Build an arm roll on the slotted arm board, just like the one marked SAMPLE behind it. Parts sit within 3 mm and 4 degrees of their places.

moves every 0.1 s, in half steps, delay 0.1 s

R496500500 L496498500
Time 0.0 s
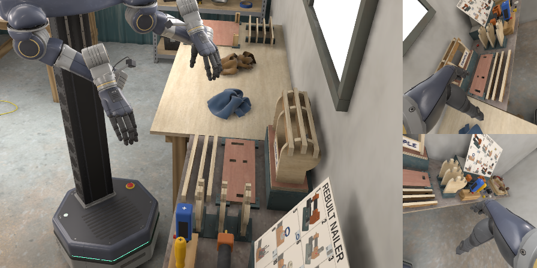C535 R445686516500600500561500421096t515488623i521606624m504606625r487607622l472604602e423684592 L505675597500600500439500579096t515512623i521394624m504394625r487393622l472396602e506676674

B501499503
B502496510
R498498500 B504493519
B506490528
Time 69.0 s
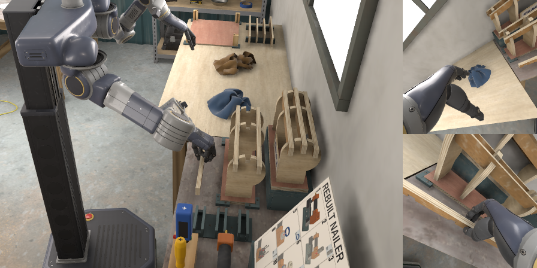C535 R509741554500600500599500489010t515534624i524558626m506559625r490540559l479540554e484662483 L482675649500600500400500491096t515512623i521394624m504394625r487393622l472396602e417676690

R498488498
hold
Rr499501499l500501498
hold
R498496500
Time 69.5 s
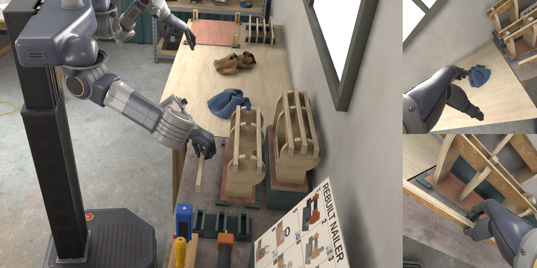C535 R509739554500600500599500489010t515534624i524558626m506559625r490541557l478541552e484660483 L482675649500600500400500491096t515512623i521394624m504394625r487393622l472396602e417676690

R498478500r500501499
R498456500
R506432499e505460491
R518414500e505448489
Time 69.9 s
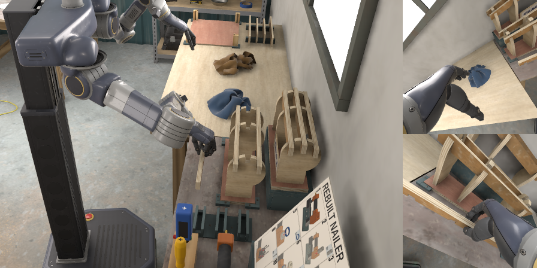C535 R509734554500600500599500489010t515534624i524558626m506559625r490542556l478542551e484658482 L482675649500600500400500491096t515512623i521394624m504394625r487393622l472396602e417676690

R532412499502500500500e501444486
R544418496e497450488
R556424495e497458490
R564430496e499462494
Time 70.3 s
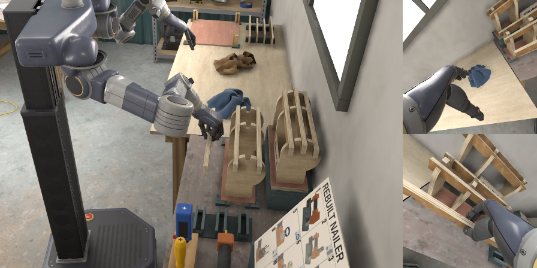C535 R516715554500600501599500489010t515534624i524558626m506559625r490542556l478542551e485647479 L482675649500600500400500491096t515512623i521394624m504394625r487393622l472396602e417676689

R570438495e500466500
R576444495502500498500e500472502
R580456495e505484512
R582466492e507492513
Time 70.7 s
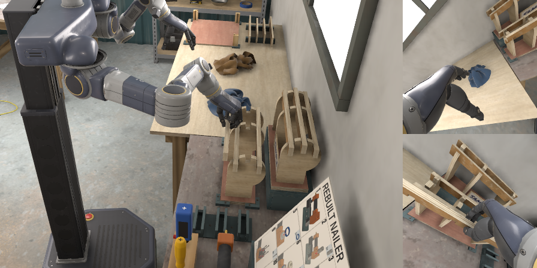C535 R532701553500600501599500489010t515534624i524558626m506559625r490542556l478542551e484639479 L482675649500600500400500491096t515512623i521394624m504394625r487393622l472396602e417676690

R568486494e510500517
R544508494e507506513
R522514496e505512508
R506510497e502508504
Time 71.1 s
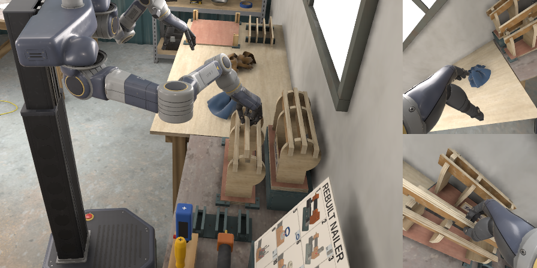C535 R546698552500600502599500489010t515534624i524558626m506559625r490542556l478542551e486638482 L482675649500600500400500491096t515512623i521394624m504394625r487393622l472396602e417676690

Re502506504
hold
hold
R498500498
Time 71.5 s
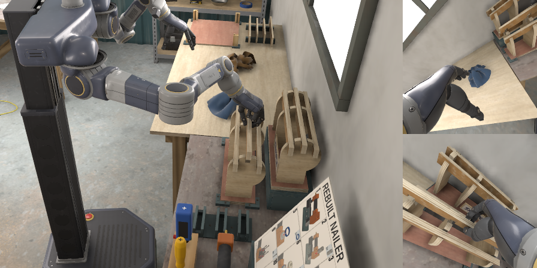C535 R548700551501600502599499489010t515534624i524558626m506559625r490542556l478542551e486640482 L482675649500600500400500491096t515512623i521394624m504394625r487393622l472396602e417676690

hold
R498502498
R498504498
R498506498
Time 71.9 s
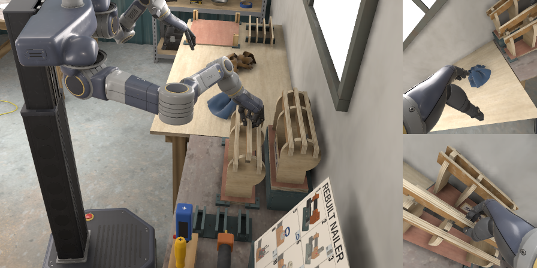C535 R548700551501600502599499489010t515534624i524558626m506559625r490542556l478542551e486640482 L482675649500600500400500491096t515512623i521394624m504394625r487393622l472396602e417676689

R498508498
R498508498
R498508498
R498508498
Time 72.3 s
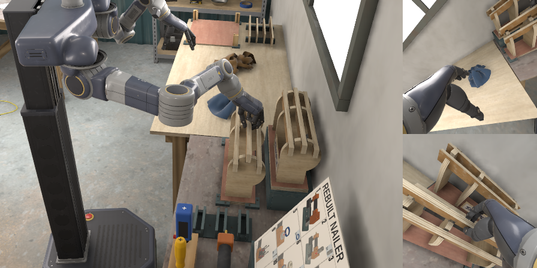C535 R548702551501600502599499489010t515534624i524558626m506559625r490542556l478542551e486641482 L482675649500600500400500491096t515512623i521394624m504394625r487393622l472396602e417676690

R498508500
R498508500
R498508498
R498508498
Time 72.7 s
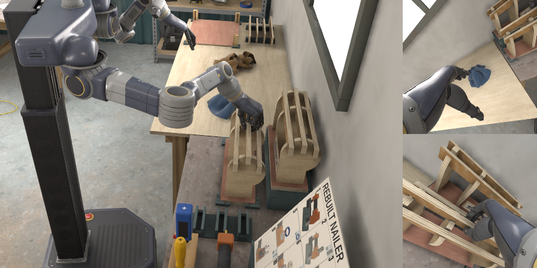C535 R548705551501600502599499489010t515534624i524558626m506559625r490542556l478542551e486643482 L482675649500600500400500491096t515512623i521394624m504394625r487393622l472396602e417676690

R498508498
R498508498e502500504
R498508498
R498508498
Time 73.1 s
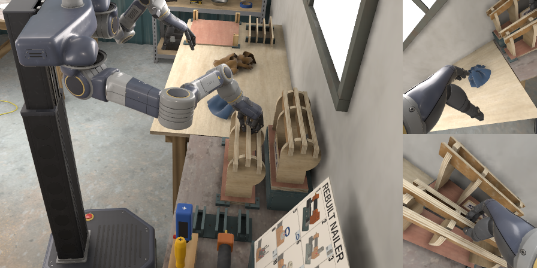C535 R548707551501600502599499489010t515534624i524558626m506559625r490542556l478542551e487643482 L482675649500600500400500491096t515512623i521394624m504394625r487393622l472396602e417676690

R498508498
R498508498
R498508498
R498508498
